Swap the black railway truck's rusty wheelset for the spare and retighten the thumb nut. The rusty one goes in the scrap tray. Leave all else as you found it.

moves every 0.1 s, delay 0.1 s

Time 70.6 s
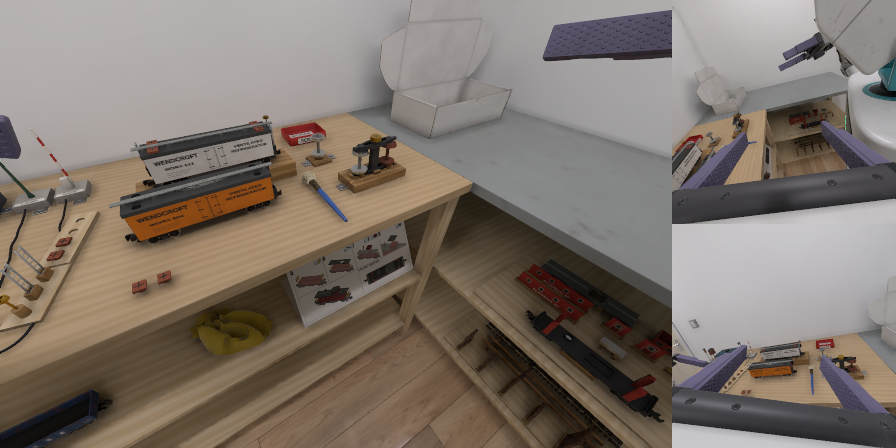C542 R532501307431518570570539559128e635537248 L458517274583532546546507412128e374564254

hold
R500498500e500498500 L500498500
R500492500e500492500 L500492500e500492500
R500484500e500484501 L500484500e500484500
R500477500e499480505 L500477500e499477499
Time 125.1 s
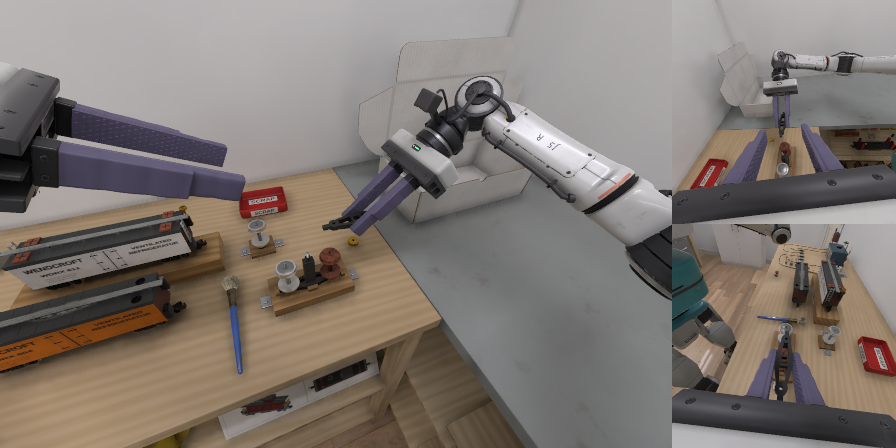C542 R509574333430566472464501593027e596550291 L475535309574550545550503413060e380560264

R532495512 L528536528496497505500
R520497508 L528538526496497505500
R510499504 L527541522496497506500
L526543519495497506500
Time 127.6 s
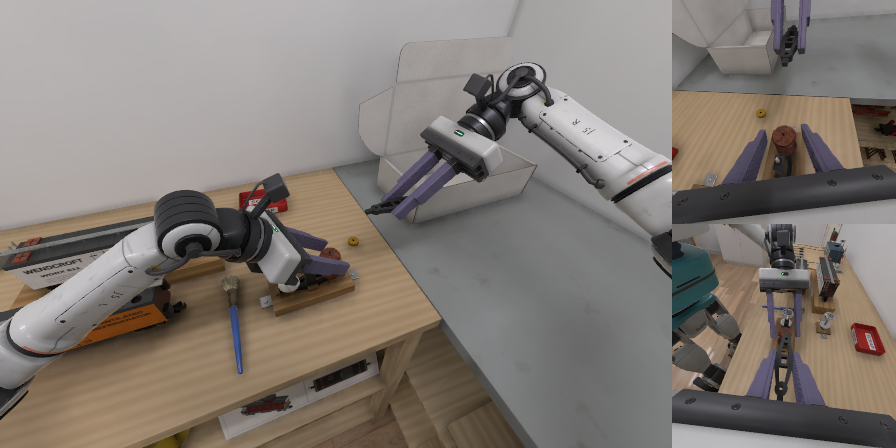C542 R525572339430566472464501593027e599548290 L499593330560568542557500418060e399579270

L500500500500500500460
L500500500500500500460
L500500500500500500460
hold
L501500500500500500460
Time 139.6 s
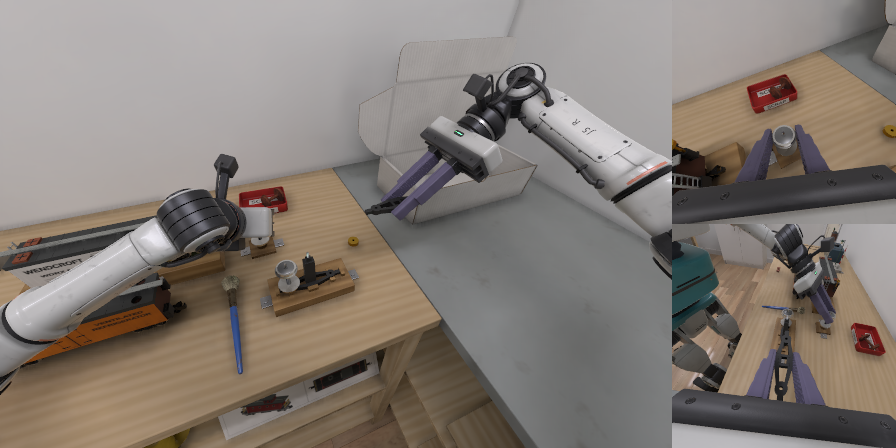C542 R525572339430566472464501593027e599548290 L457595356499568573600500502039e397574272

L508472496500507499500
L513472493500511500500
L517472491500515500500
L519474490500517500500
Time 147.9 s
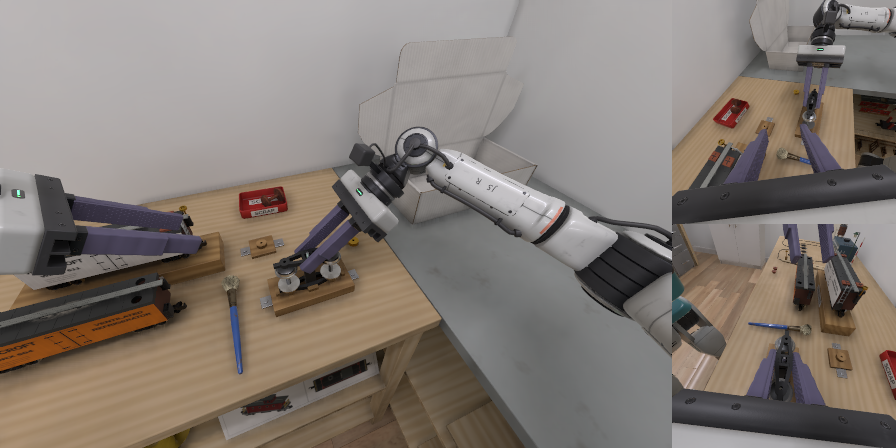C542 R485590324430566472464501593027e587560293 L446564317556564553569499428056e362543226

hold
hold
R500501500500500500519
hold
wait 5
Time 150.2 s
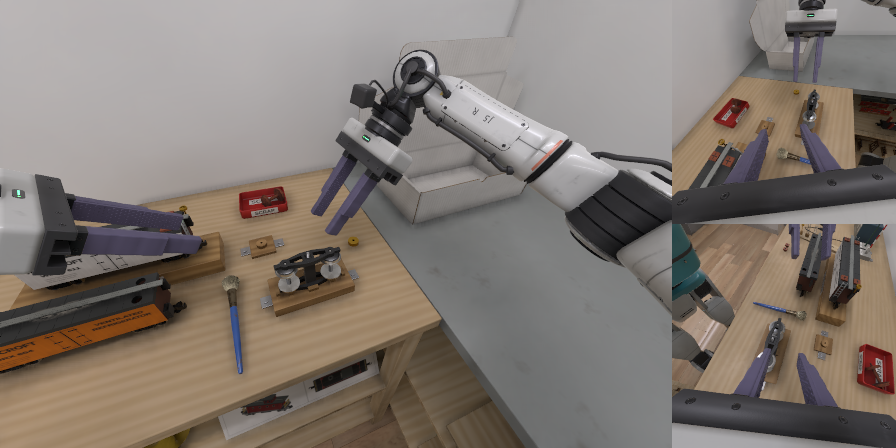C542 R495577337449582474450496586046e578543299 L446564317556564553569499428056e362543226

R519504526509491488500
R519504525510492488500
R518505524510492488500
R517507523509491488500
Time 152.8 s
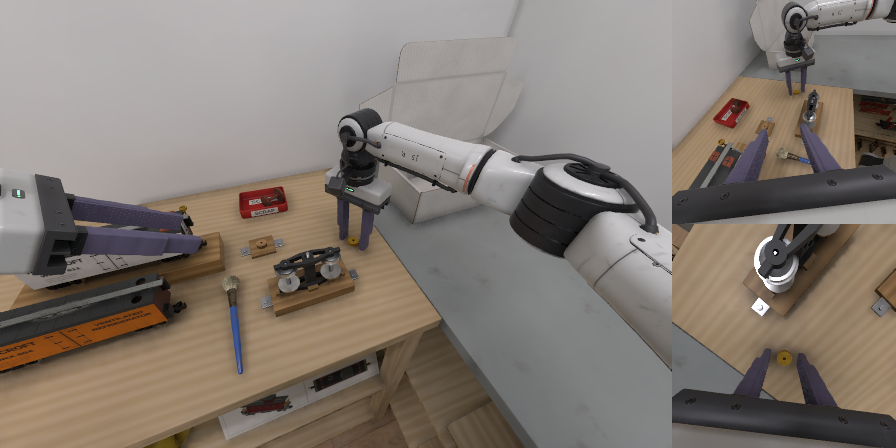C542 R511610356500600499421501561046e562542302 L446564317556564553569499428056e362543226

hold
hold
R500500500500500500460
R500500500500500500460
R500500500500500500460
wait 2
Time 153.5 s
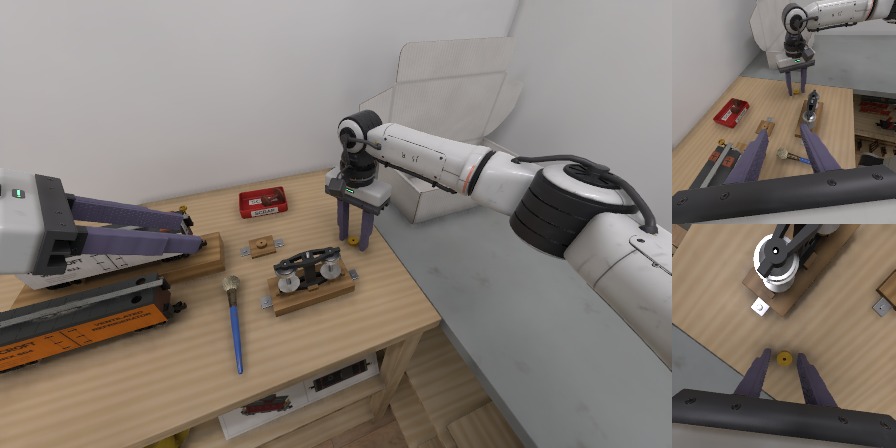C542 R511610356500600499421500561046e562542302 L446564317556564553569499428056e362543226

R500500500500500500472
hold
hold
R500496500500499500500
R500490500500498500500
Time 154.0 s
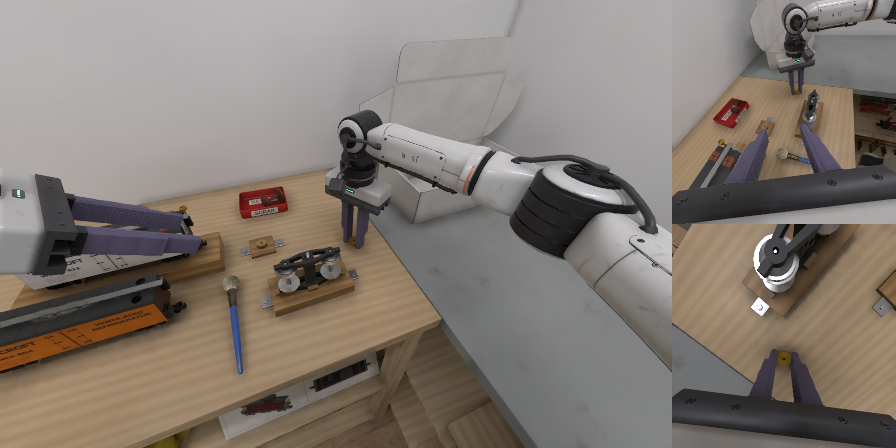C542 R511610356500600499421501561023e562543302 L446564317556564553569499428056e362543226

R500479501500494500500
R500470501500490500500
R500463500500486500500
R499459499500483500500
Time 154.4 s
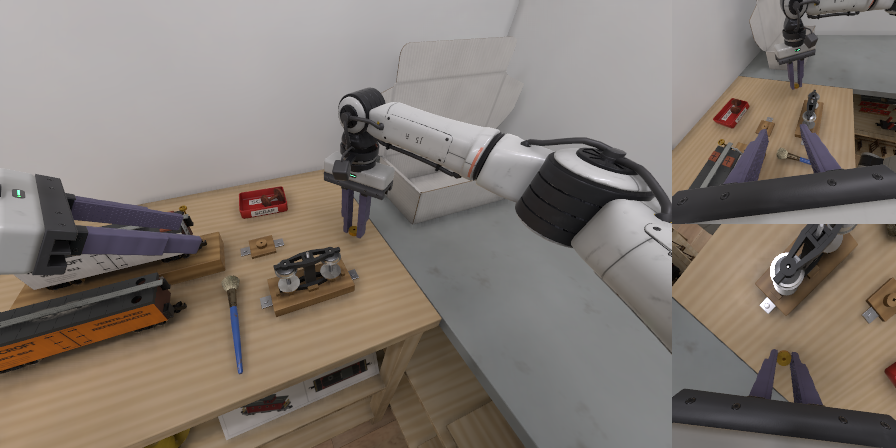C542 R511600356500600500414500551023e562538302 L446564317556564553569499428056e362543226

R497459497500482500500
R495463494500483500500
R488473484500483500500
R481483473500484499500
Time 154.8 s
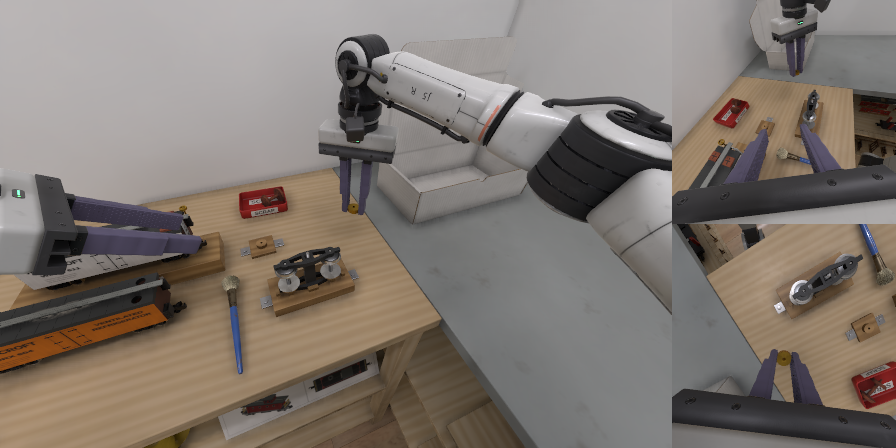C542 R509583354500600500404500527023e561529302 L446564317556564553569499428056e362543226

R475491465500485499500
R471495460499485500500
R470497459499485501500
R471498460499485501500
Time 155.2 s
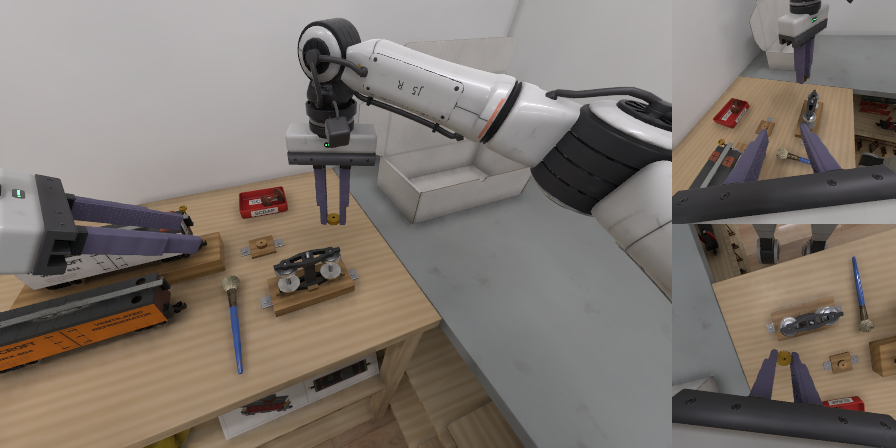C542 R497579338501600501400501503023e561527301 L446564317556564553569499428056e362543226

R476502467499488500500
R483506476499492500500
R491508487499495500500
R497507496
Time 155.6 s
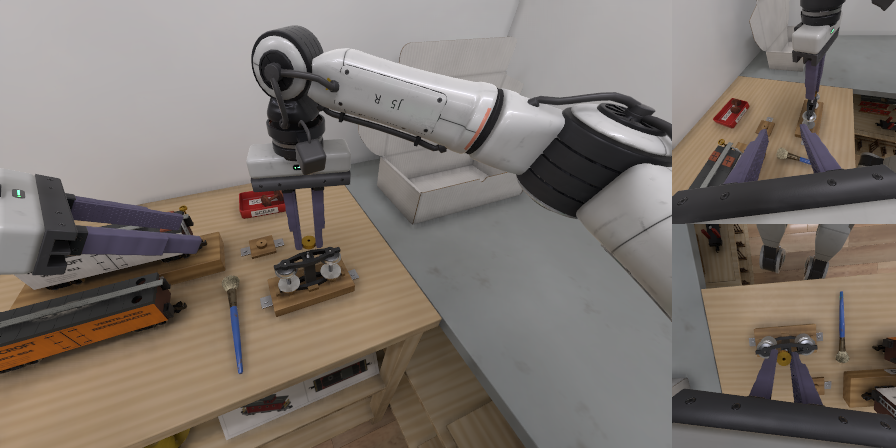C542 R488580325501600500401501486023e558528301 L446564317556564553569499428056e362543226

R499504499
hold
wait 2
R500500501
R500502501501500501500
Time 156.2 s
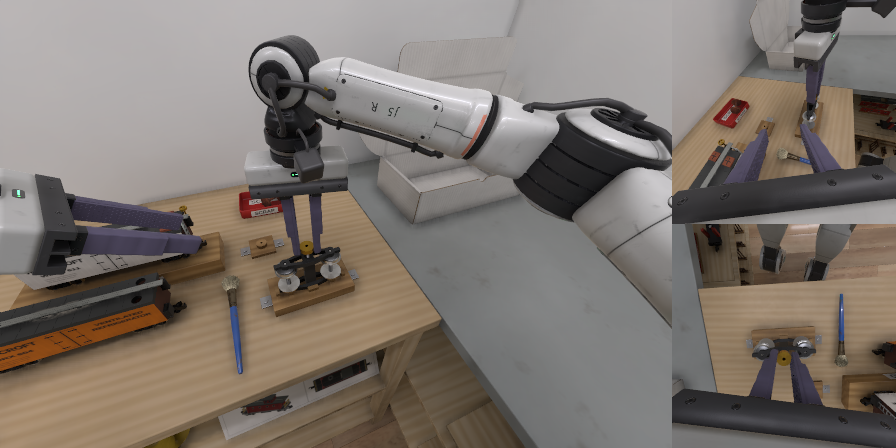C542 R488582325501600500401501485023e557529301 L446564317556564553569499428056e362543226

R500503501
R500504501
R500505500
R500505500
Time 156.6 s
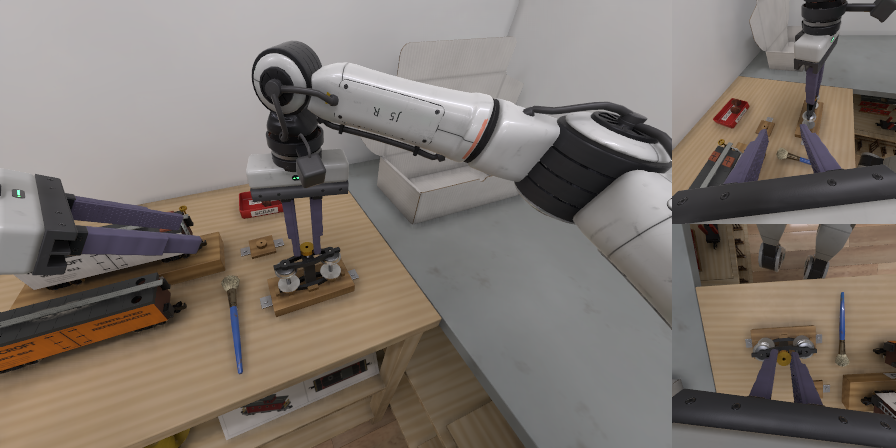C542 R487583325500600500401500485023e558530302 L446564317556564553569499428056e362543226

R500504500
R500503500
R500503500
hold
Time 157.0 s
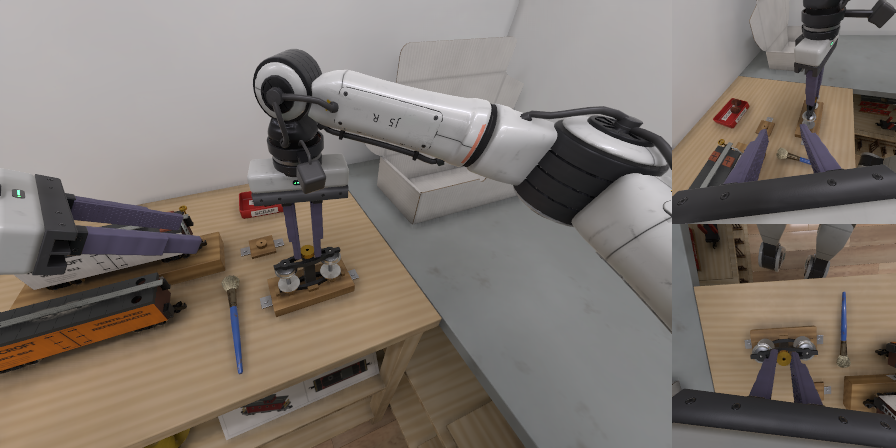C542 R488585325500600500401500485023e558530302 L446564317556564553569499428056e362543226

hold
hold
R500500500500523500500
R500500500500545500500
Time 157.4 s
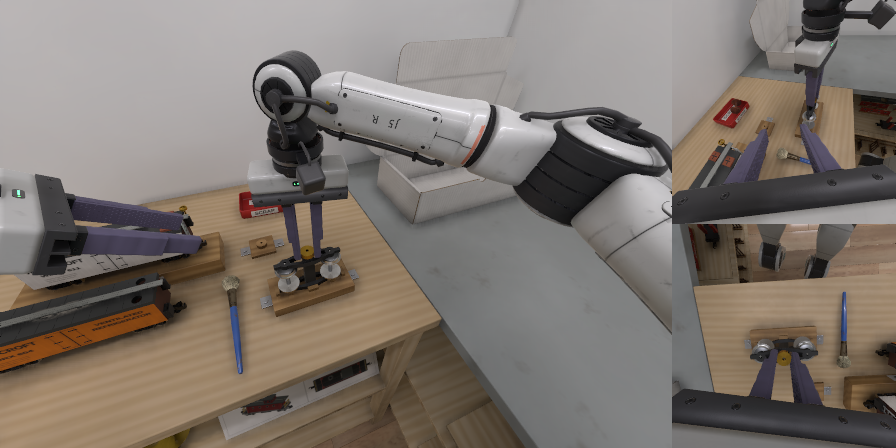C542 R488585325500600501401500490023e558531302 L446564317556564553569499428056e362543226

R500500500500552501500
R500500500500553501500
R500500500500553501500
R500500500500553501500
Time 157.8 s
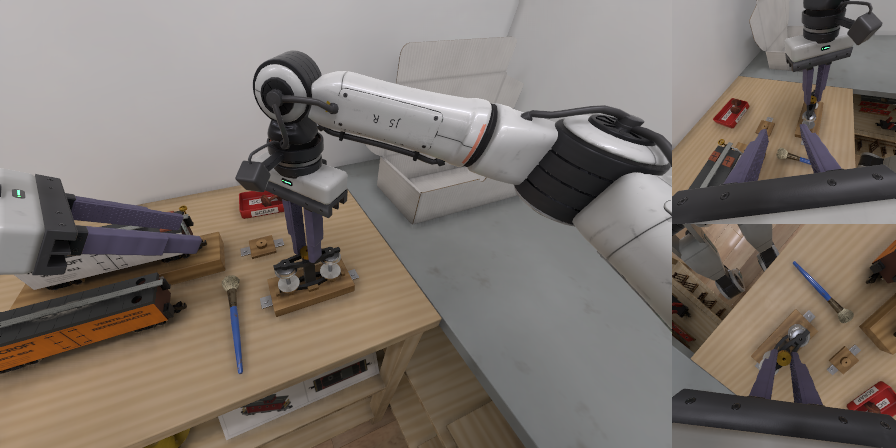C542 R488585325500600501423500564023e558530302 L446564317556564553569499428056e362543226

R500500501500553501500
R500500501500553500500
R500500500500553500500
R500500500500553500500
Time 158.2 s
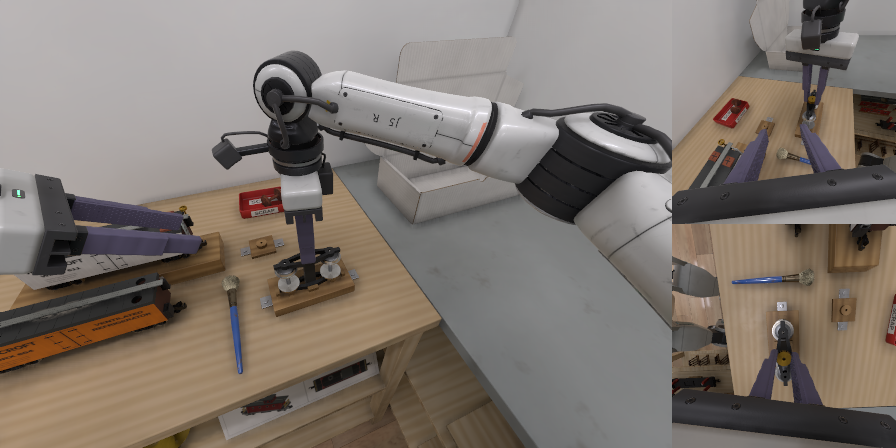C542 R488585325500600500494500600023e558530302 L446564317556564553569499428056e362543226

R500500500500553500500
R500500500500553500500
R500500500500553500500
R500500500500553500500
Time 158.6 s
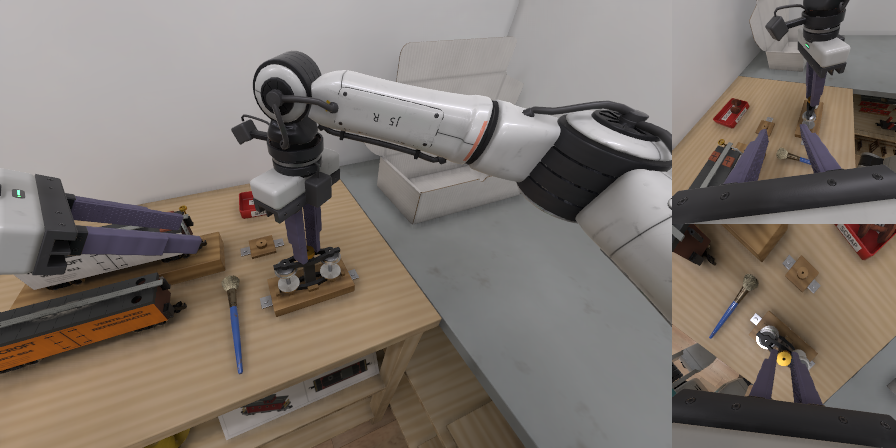C542 R488585325500600500568500573023e558529302 L446564317556564553569499428056e362543226

R500500500500553500500
R500500500500553500500
R500500500500553500500
R500500500500553501500
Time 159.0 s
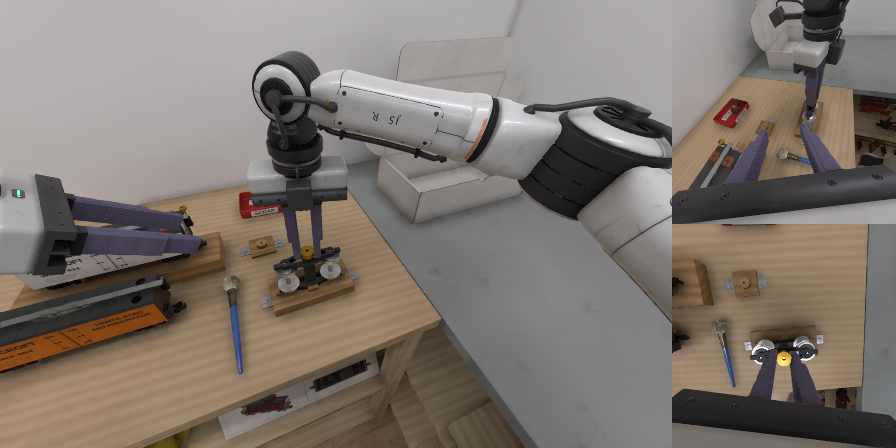C542 R488585325500600500600500501023e558528301 L446564317556564553569499428056e362543226

R500500500500553501500
R500500501500553500500
R500500501500553500500
R500500500500553500500
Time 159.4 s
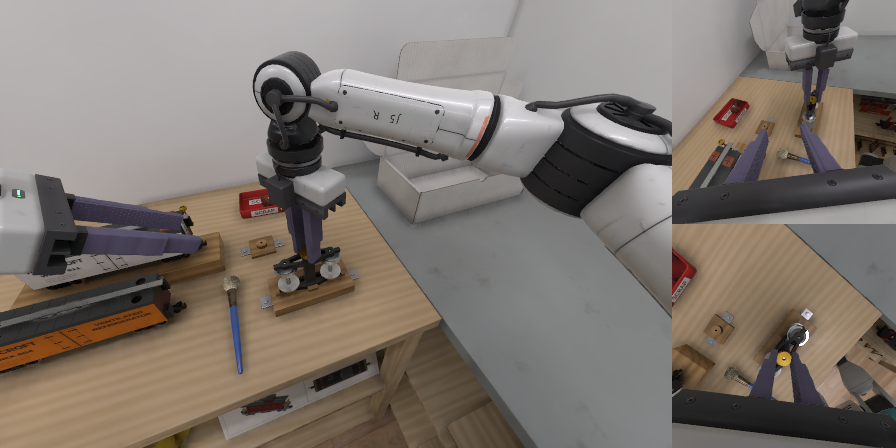C542 R488585325500600500570500428023e558528301 L446564317556564553569499428056e362543226

R500500500500553500500
R500500500500549500512
R500500500500530500500
hold
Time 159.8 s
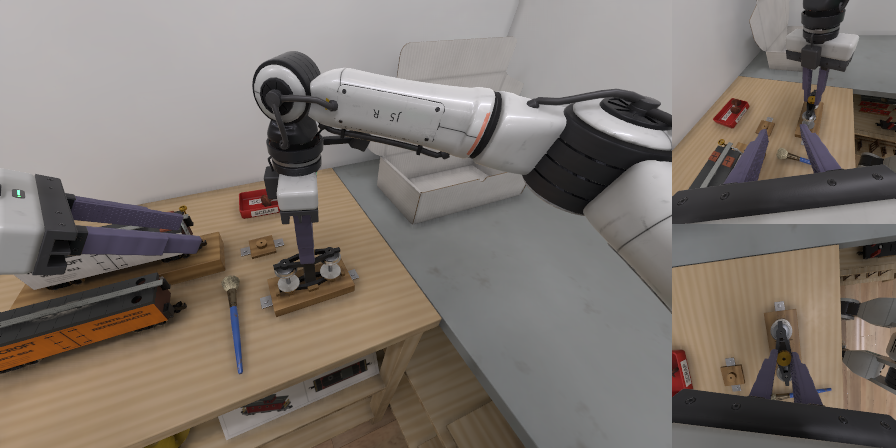C542 R488585325500600500503500400023e558527301 L446564317556564553569499428056e362543226

hold
hold
hold
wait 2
R500500500500477500500
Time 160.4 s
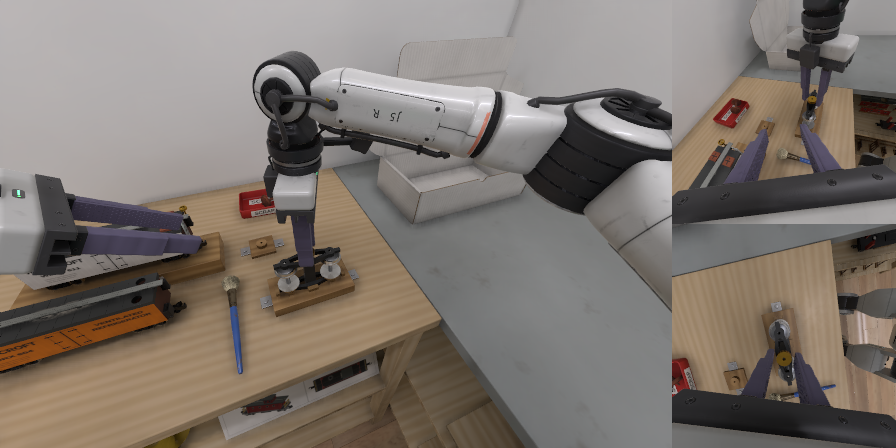C542 R488585325500600500500500400035e558526301 L446564317556564553569499428056e362543226

R500500500500454500500
R500501500500447500500
R500500500500447500500
R500500500500446500500
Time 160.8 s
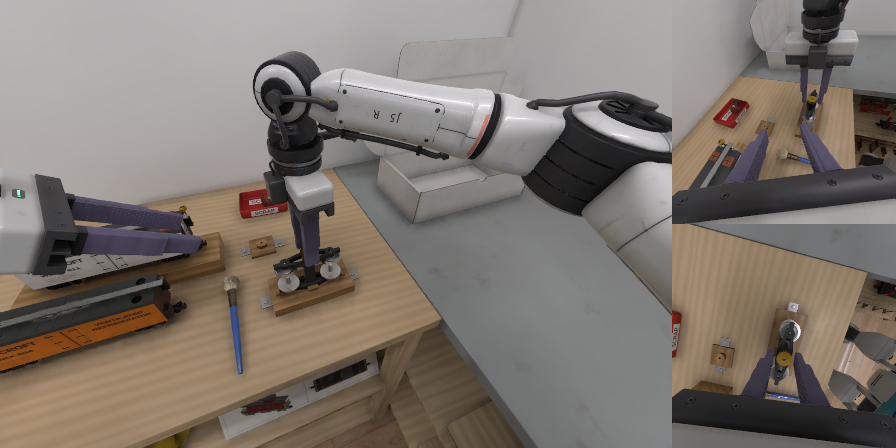C542 R488585325500600500552500415035e558527301 L446564317556564553569499428056e362543226

R500500500500446500500
R500500500500446500500
R500500500501446500500
R500500500501446500500
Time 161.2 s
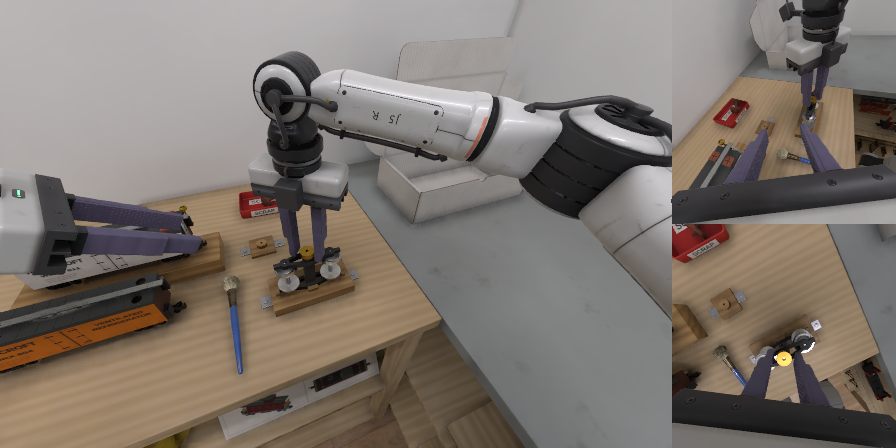C542 R488585325500600500598500481035e558528301 L446564317556564553569499428056e362543226

R500500500500446500500
R500500500500446500500
R500500500500446500500
R500500500500446500500
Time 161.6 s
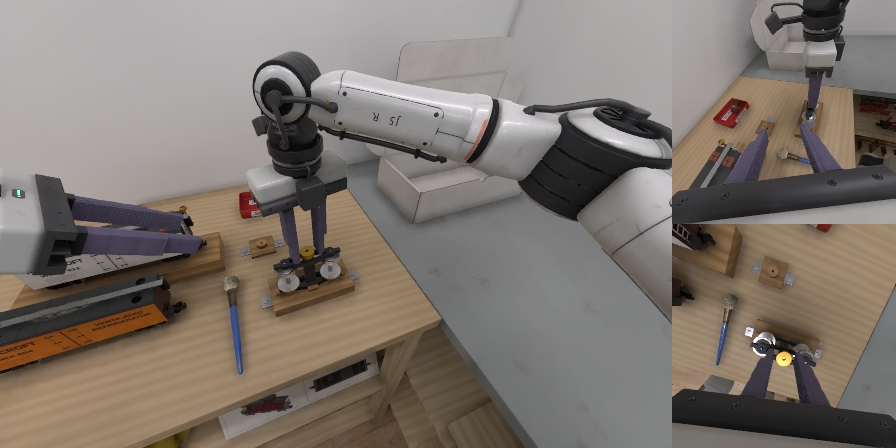C542 R487585325500600501581500559035e558529301 L446564317556564553569499428056e362543226

R500500500500446500500
R500500500500446500500
R500500500500446500500
R500500500500446500500
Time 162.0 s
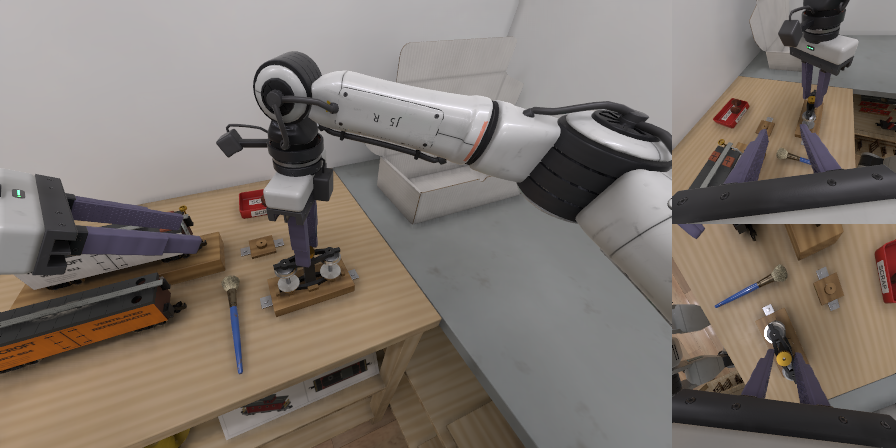C542 R487585325500600500511500599035e558529302 L446564317556564553569499428056e362543226

R500500500500446500500
R500500500500446500500
R500500500500447500500
R500500500500447500500
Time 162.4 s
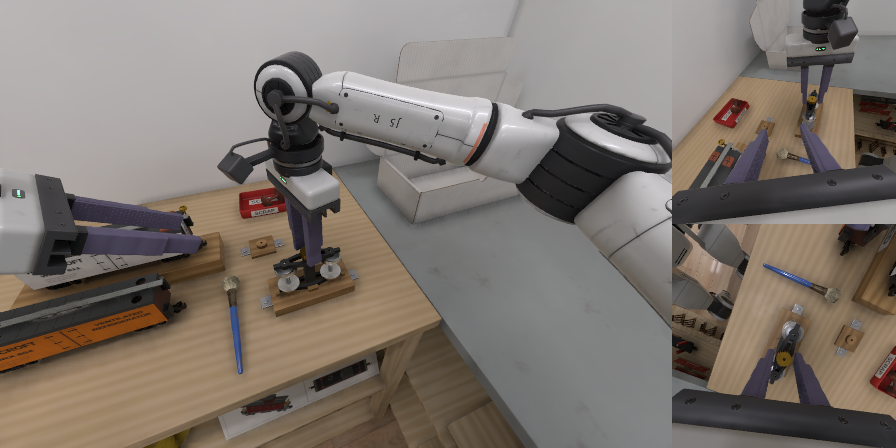C542 R488585325500600500434500575035e558530302 L446564317556564553569499428056e362543226

R500500500501446500500
R500500500501446500500
R501500500500446499500
R500500500500446499500
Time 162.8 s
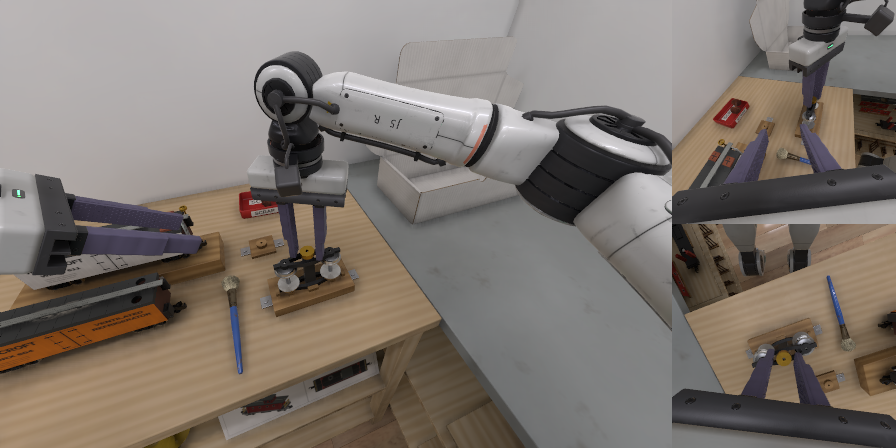C542 R487585325499600501400499503035e558530302 L446564317556564553569499428056e362543226

R500500500500446500500
R500500500500446500500
R500501500500450500465
R500501500500470500500
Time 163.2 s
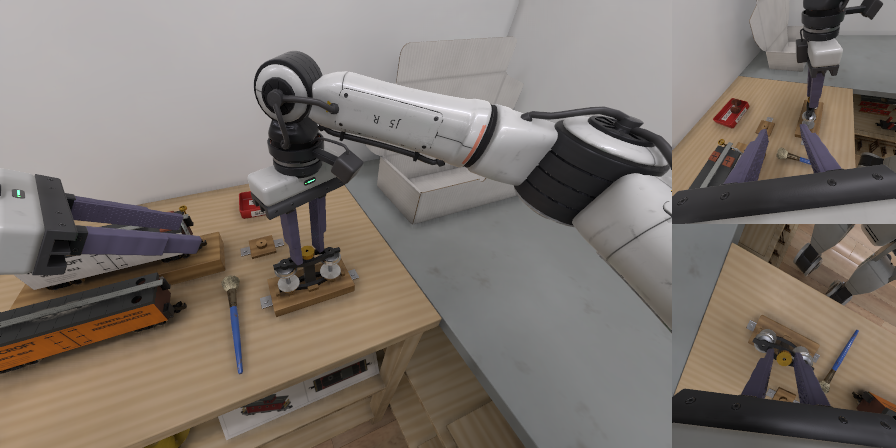C542 R488585325500600500430500429035e558530302 L446564317556564553569499428056e362543226

R500500500500495500500
R500500500500523500500
R500500500500544500500
R500500500500552500500
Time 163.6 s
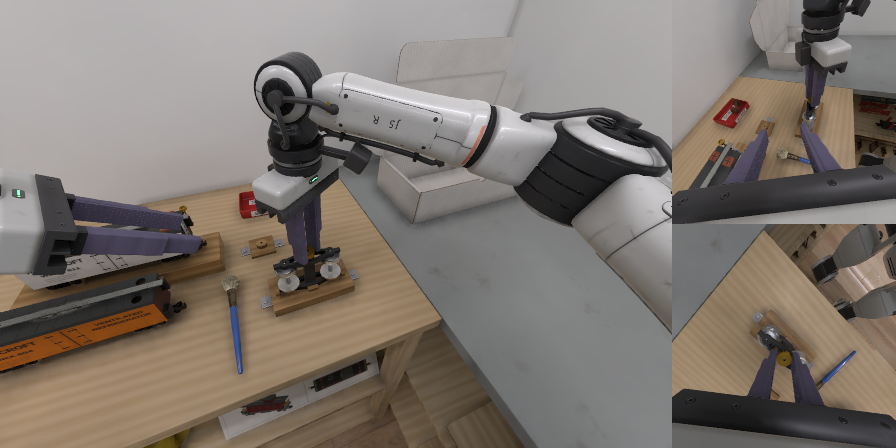C542 R488585325500600500438500422023e558531302 L446564317556564553569499428056e362543226

R500500501500554500500
R500500501500554500500
R500500500500554500500
R500500500500554500500
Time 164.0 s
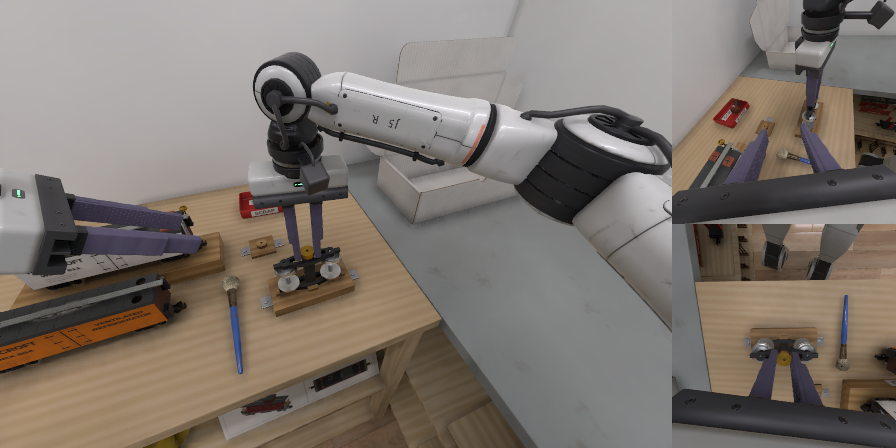C542 R488585325500600500400500491023e558530302 L446564317556564553569499428056e362543226

R500500500500554500500
R500500501500554500500
R500500501500554501500
R501500500500554501500
